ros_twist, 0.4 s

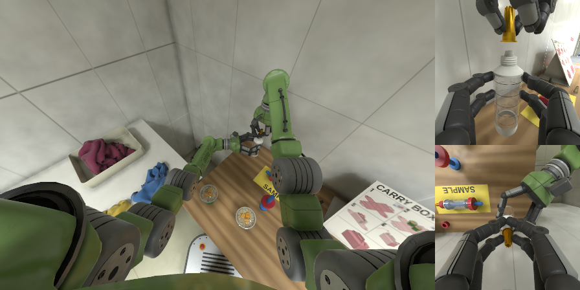R 590 -134 247, 0 -1 -100, 61 79 -1, 0, tips 18 -8 147, 18 5 146, -18 14 147, -18 -13 147. L 602 -143 151, 13 -99 1, -99 -13 1, 42, tips 18 29 146, 18 -29 146, -18 -29 146, -18 29 146. Base. Camera 109 9 762, 60 7 -80, 12 -99 0

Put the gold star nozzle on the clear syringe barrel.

right_twist: {linear: {x: -0.002, y: -0.002, z: -0.032}, angular: {x: 0.09, y: -0.02, z: 0.00}}
right_gripper: {position: 0.000}
right_thumb: {thumb_x: 0.000, thumb_y: 0.000, thumb_z: 0.000}
right_index: {index_x: 0.000, index_y: 0.000, index_z: 0.000}
right_middle: {middle_x: 0.000, middle_y: 0.000, middle_z: 0.000}
right_ring: {ring_x: 0.000, ring_y: 0.000, ring_z: 0.000}
left_twist: {linear: {x: 0.000, y: 0.000, z: 0.000}, angular: {x: 0.00, y: 0.00, z: 0.00}}
left_gripper: {position: 0.027}
left_thumb: {thumb_x: 0.000, thumb_y: 0.000, thumb_z: 0.000}
left_index: {index_x: 0.000, index_y: 0.000, index_z: 0.000}
left_middle: {middle_x: 0.000, middle_y: 0.000, middle_z: 0.000}
left_ring: {ring_x: 0.000, ring_y: 0.000, ring_z: 0.000}
cmd_vel: {linear: {x: 0.000, y: 0.000}, angular: {z: 0.000}}
